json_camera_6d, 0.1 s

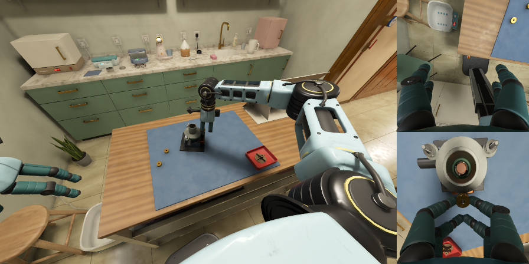R 40 -13 658, 0 68 73, 9 -73 68, 17, tips 18 -17 130, 19 17 131, -19 7 127, -19 -5 127. L -329 139 266, 0 69 73, 88 -34 33, 112, tips 19 66 131, 19 -66 131, -19 -66 131, -19 66 131. Base. Head -28 47. Camera 584, 0 -69 -73
{"right": {"position": [0.040, -0.013, 0.658], "rotation": [-0.996, -0.071, 0.062, 0.095, -0.729, 0.678], "gripper": 0.017, "thumb": [0.018, -0.017, 0.130], "index": [0.019, 0.017, 0.131], "middle": [-0.019, 0.007, 0.127], "ring": [-0.019, -0.005, 0.127]}, "left": {"position": [-0.329, 0.139, 0.266], "rotation": [-0.475, -0.639, 0.605, 0.880, -0.345, 0.327], "gripper": 0.112, "thumb": [0.019, 0.066, 0.131], "index": [0.019, -0.066, 0.131], "middle": [-0.019, -0.066, 0.131], "ring": [-0.019, 0.066, 0.131]}, "base": [0.000, 0.000, 0.000], "head": [-0.494, 0.812]}

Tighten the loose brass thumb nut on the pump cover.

{"right": {"position": [0.037, -0.006, 0.651], "rotation": [-0.805, -0.432, 0.408, 0.594, -0.584, 0.553], "gripper": 0.002, "thumb": [0.018, -0.004, 0.126], "index": [0.019, -0.003, 0.123], "middle": [-0.019, -0.001, 0.124], "ring": [-0.019, 0.002, 0.123]}, "left": {"position": [-0.329, 0.139, 0.266], "rotation": [-0.475, -0.639, 0.605, 0.880, -0.345, 0.326], "gripper": 0.112, "thumb": [0.019, 0.066, 0.131], "index": [0.019, -0.066, 0.131], "middle": [-0.019, -0.066, 0.131], "ring": [-0.019, 0.066, 0.131]}, "base": [0.000, 0.000, 0.000], "head": [-0.491, 0.812]}
